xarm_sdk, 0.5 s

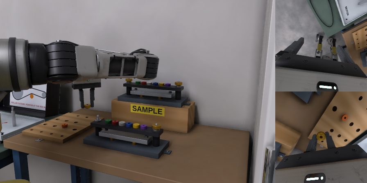R 402 -338 79, 1 0 -100, -5 100 0, 29. L 367 168 244, 0 0 -100, 0 -100 0, 110. Base. Camera -610 -180 347, 92 -35 -21, -35 -94 0
right.set_servo_cartesian([401.8, -338.1, 78.9, -179.8, 0.8, -177.4])
right.set_gripper_position(224)
left.set_servo_cartesian([367.4, 168.0, 244.1, 179.9, 0.0, 0.1])
left.set_gripper_position(850)
base.move(0.0, 0.0, 0.0)

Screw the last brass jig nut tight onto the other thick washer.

right.set_servo_cartesian([268.6, -348.1, 105.8, -179.8, 0.2, -162.4])
right.set_gripper_position(4)
left.set_servo_cartesian([367.3, 168.1, 244.1, 179.9, 0.0, 0.1])
